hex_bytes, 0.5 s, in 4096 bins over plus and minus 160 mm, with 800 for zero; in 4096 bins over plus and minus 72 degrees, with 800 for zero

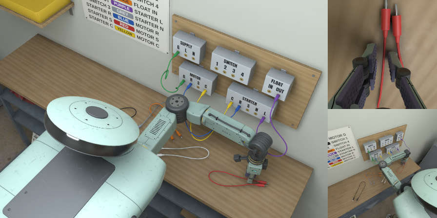R 344 1387 772, 1 100 0, -23 0 -97, 18. Base. Camera 1410, -1 77 64, 100 1 0

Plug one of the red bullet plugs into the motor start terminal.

925834832803808800D37800800800
